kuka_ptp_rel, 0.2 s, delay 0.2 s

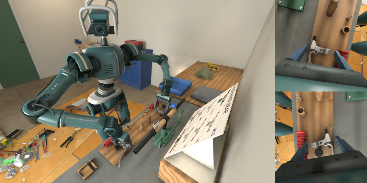R joints 62 61 -87 106 -90 61 -60, 391 -216 46, -6 37 -93, 98 17 0, 91. L joints 66 59 -94 108 -95 54 -44, 394 195 42, 0 -37 -93, -100 0 0, 91. Torso joints 464. Base. Camera 769 -539 656, -56 67 -49, 77 64 0

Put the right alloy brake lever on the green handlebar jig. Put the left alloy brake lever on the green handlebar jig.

R: PTP_REL {A1 -0.59, A2 -0.31, A3 -0.16, A4 -0.65, A5 -0.21, A6 -0.56, A7 -0.58}
L: PTP_REL {A1 -0.41, A2 -0.33, A3 -0.14, A4 -0.57, A5 -0.20, A6 -0.43, A7 -0.22}
